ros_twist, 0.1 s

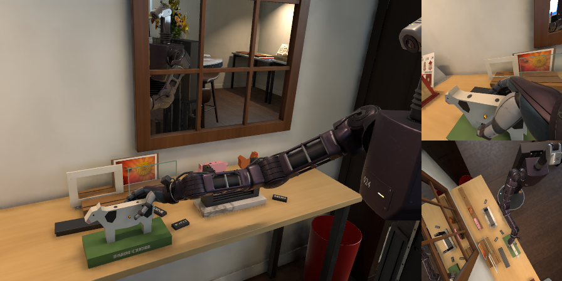R 726 -185 132, 73 36 -58, 44 -90 1, 61, tips 9 2 104, 20 77 105, 3 74 105, -10 77 102, -23 78 91. Base. Camera 579 636 684, -8 -93 -37, -100 7 6

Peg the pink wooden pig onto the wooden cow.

twist: {linear: {x: 0.000, y: 0.000, z: 0.000}, angular: {x: 0.00, y: 0.00, z: 0.00}}
gripper: {position: 0.057}
thumb: {thumb_x: 0.000, thumb_y: 0.020, thumb_z: 0.007}
index: {index_x: 0.000, index_y: 0.000, index_z: 0.000}
middle: {middle_x: 0.000, middle_y: 0.000, middle_z: 0.000}
ring: {ring_x: 0.000, ring_y: 0.000, ring_z: 0.000}
little: {little_x: 0.000, little_y: 0.000, little_z: 0.000}
cmd_vel: {linear: {x: 0.000, y: 0.000}, angular: {z: 0.00}}
